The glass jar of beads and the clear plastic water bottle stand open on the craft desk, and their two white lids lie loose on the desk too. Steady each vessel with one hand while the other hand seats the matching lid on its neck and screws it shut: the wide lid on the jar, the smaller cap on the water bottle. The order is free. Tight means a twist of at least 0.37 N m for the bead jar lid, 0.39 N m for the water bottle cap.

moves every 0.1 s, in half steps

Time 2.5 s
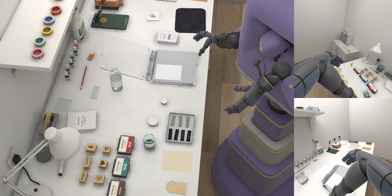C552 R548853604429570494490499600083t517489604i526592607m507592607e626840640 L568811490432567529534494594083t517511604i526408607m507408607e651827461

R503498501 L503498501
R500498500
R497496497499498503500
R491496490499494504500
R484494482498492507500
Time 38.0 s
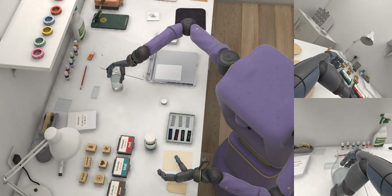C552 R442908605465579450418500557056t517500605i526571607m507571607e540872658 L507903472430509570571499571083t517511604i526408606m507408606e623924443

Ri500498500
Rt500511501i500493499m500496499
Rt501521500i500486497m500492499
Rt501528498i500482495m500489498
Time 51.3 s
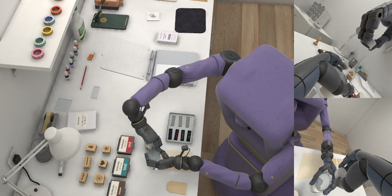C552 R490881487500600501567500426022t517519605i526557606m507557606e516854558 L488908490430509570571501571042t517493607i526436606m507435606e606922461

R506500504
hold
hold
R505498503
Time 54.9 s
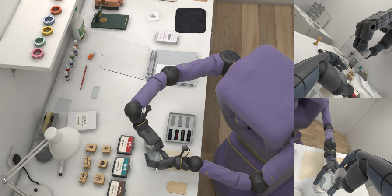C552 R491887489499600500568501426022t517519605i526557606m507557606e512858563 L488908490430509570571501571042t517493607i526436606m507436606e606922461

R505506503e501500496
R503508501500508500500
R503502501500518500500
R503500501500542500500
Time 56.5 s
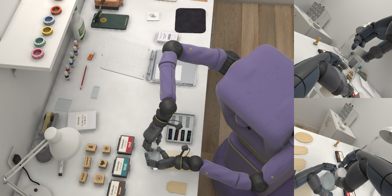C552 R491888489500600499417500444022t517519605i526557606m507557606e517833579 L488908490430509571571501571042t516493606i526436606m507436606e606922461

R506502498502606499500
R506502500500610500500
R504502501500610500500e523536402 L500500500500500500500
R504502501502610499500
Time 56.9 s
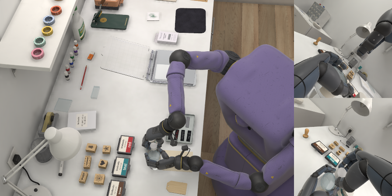C552 R491888489499600499402499520022t517519605i526557606m507557606e524833561 L488908490430508571571501571042t516493607i526436606m507436606e606922461

R506504500501602497500
R508502499501582497500 L503500501
R508502499499570498500
R506502500500560500500t502520494i500486494m500492497e525562435
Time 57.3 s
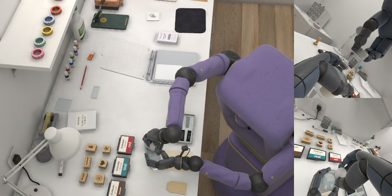C552 R491888489499600500434500575022t517519605i526557606m507557606e530842544 L488908490430508570571501571042t516493607i526436606m507436606e606922461

R506502500502534499500t500505499i500497499m500498499
R507502502501512497500t500499500i500502500m500502500
Rt500497500i500503500m500503500
Rt500494500i500506500m500506500
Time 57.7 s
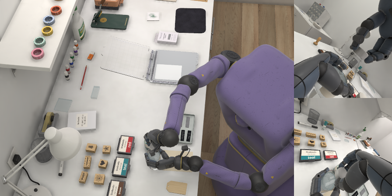C552 R491888489499600500446499584026t516518605i526559606m507559606e532847540 L488908490430508571571501571042t516493607i526436606m507436606e606922461

Rt500494500i500508500m500508500
Rt500497500i500507500m500507500
Ri500503500m500503500 L503500501
Rt501501500
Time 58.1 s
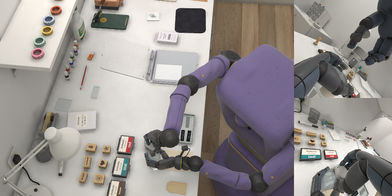C552 R492889489500600500446499584039t516513605i526568606m507568606e532847540 L488908490430509571571501571042t516493607i526436606m507436606e606922461

Ri500499500m500499500
R503496503
R503496503500496500500 Lt500479498i500521493
R501496504500484500500
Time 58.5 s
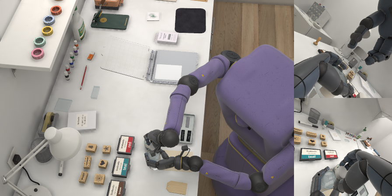C552 R492889489500600501445499584038t517514605i526567606m507567606e531847540 L488908490430508571571501571042t516493606i526436607m507436607e606922461

R501496504500458500500
R503498501500436500500
R503498501500424500500
R503498501500410500500
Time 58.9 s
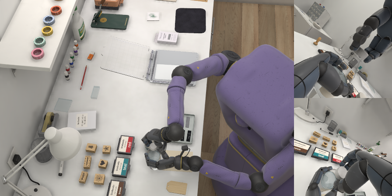C552 R492889489500600501416499554038t517514605i526567606m507567606e525842551 L488908490430509570571501571040t517491606i526436607m507436607e606922461

R503498501500396500500
R503498503500390500500
R503498501500392500500
R503498501500394500500
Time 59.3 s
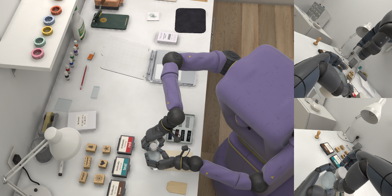C552 R492889489500600500403500478038t517514605i526567606m507567606e515841571 L488908490430509570571501571040t517491606i526436607m507436607e606922461

R503498501500398500500e471528566
R501498502500404500500
R503498501501414502500
R502498499501418502500
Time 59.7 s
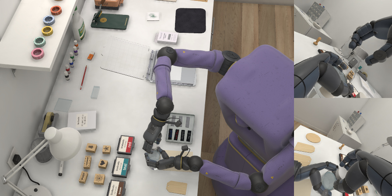C552 R492889489500600500440500420038t517514605i526567606m507567606e510848584 L488908490430509571571501571040t517491606i526436607m507436607e606923461

R502498499500420500500
R501498502500424500500
R503498501501424502500e492550475
R502498499501420502500e496562453
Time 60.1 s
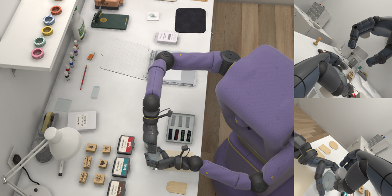C552 R492889489500600500493500400038t517514605i526567606m507567606e507857583 L488908490430509570571501571040t517491606i526436607m507436607e606922461

R502500499501418502500t500503500i500497500m500497500e502564434
R503502501501420502500t500505500i500495500m500495500e511552423
R503500501501426502500i500495500m500495500
R503498501501430502500t500504500i500495500m500495500
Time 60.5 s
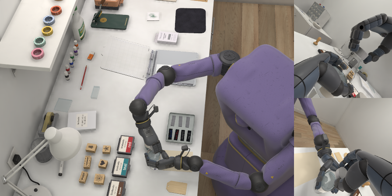C552 R491890489500600500549500413030t517517605i526563606m507563606e509867570 L488908490430509570571501571040t517491606i526436607m507436607e606922461

R504496501501450502500t500501500i500495500m500495500
R504496501501478502500t499498500i500495500m500495500
R503496501i500495500m500501500
Rt499503500i500499500m500499500
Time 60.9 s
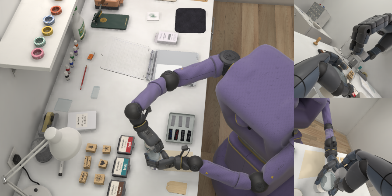C552 R492889489500600500568500426027t517515606i526558607m507558607e512865562 L488908490430509570571501571040t517491606i526436607m507436607e606922461

R503500501500508500500t501516497i500492497m500496498
R503502501500520500500t502527493i500484494m500492497
R503502503500544500500t503531489i500480491m500489496
R503500501500568500500
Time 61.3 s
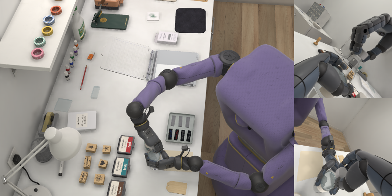C552 R492890489500600500560500420023t517519605i526558606m507558606e510867568 L488908490430509570571501571040t517491606i526436607m507436607e606922461

R503500501500580500500t503530489i500479491m500488496
R503500501498584501500
R504500501498584501500e491488545
R504500501499584498500
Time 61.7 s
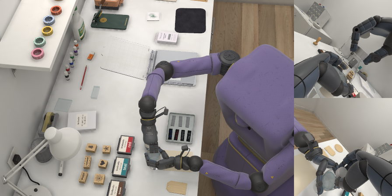C552 R491890489499600500497500400022t517520605i526558606m507558606e506867581 L488908490430509571571501571040t517491606i526436607m507436607e606922461

R504500499499584498500e500472515
R502502499499582498500
R504502501500584500500
R504502501500588500500e509474468
